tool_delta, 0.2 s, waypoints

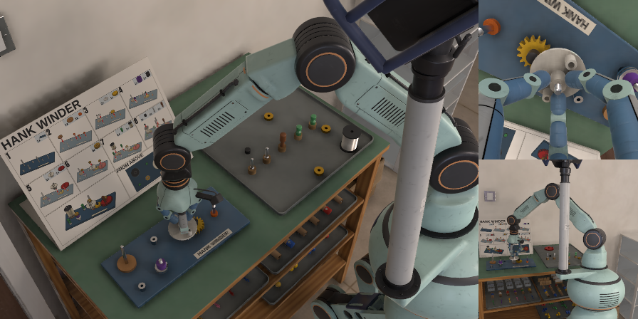R -131 1081 736, 0 100 -1, -72 0 -69, 18, tips 0 -18 146, 14 8 147, -14 8 146. Base. Camera 1162, 0 76 65, 100 0 0

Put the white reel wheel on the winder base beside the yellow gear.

R495494481500500504508t500497500i504503500m496502500
